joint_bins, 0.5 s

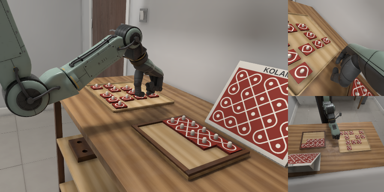R joints 7 8 114 5 -86 -8, 603 -27 63, 0 -1 -100, 100 5 0, 6, tips 22 38 129, 24 74 131, 8 52 89, -13 48 79. Torso joints 583. Base. Camera 13 -619 340, 66 68 -31, 73 -68 7

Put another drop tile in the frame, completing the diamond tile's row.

101 141 106 154 129 89 12 128 128 128 128 128 128 128 128 128 128 128 128 128 128 128 128
